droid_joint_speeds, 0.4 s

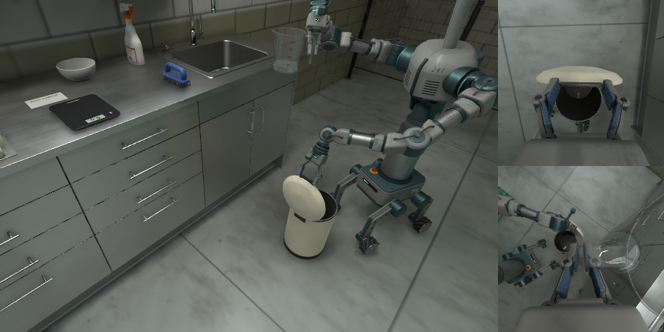R joints 108 28 -49 71 -91 101 -18, 639 -142 1100, 28 47 -84, 89 -45 4, 9. L joints 73 7 -74 58 39 -76 -108, 679 53 611, 35 12 -93, 35 -94 1, 73. Torso joints 197. Base. Camera 1329 808 1441, -33 -70 -63, -92 39 5

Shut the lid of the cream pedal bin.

[0.00, 0.00, 0.00, 0.00, 0.00, 0.00, 0.00, 1.00, 0.00, 0.01, 0.00, 0.01, 0.00, 0.01, 0.00, 0.35, 0.000, 0.000, 0.000, 0.000]
